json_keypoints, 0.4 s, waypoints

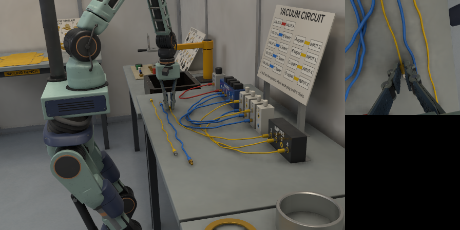R 358 206 25, 0 -1 -100, -100 2 0, 10. Base. Camera 92 -1393 564, 16 93 -34, 98 -19 -5
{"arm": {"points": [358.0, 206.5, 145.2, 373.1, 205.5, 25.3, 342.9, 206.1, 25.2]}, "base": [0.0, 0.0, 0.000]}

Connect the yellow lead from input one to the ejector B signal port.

{"arm": {"points": [376.2, 162.2, 225.7, 385.7, 157.8, 105.7, 367.2, 165.3, 105.6]}}
